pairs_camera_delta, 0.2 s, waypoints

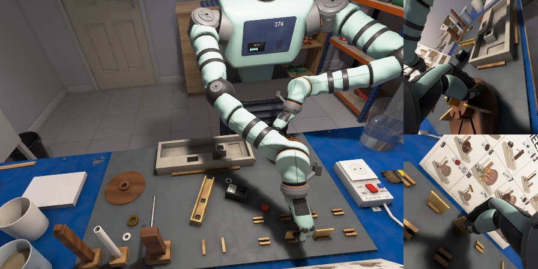R 255 256 581, 7 75 65, 7 65 -76, 0, tips 13 35 104, 17 47 105, 3 47 105. L 282 14 835, 2 77 64, 66 -49 57, 3, tips 13 -31 105, 18 -47 106, 3 -47 105. Base. Camera 650, -7 -75 -66

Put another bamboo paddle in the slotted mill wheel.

R: position x=-11 y=-34 z=-5 rotation rx=-0.3 ry=-2.0 rz=-2.6 thumb thumb_x=+1 thumb_y=+12 thumb_z=-5 index index_x=+0 index_y=-8 index_z=-3 middle middle_x=+0 middle_y=-3 middle_z=-1 | L: position x=+1 y=-9 z=-8 grip=+6 thumb thumb_x=+0 thumb_y=+4 thumb_z=+0 index index_x=+0 index_y=-5 index_z=+0 middle middle_x=+0 middle_y=-4 middle_z=+0 | base forward=+0 left=+0 turn_left=+0.0
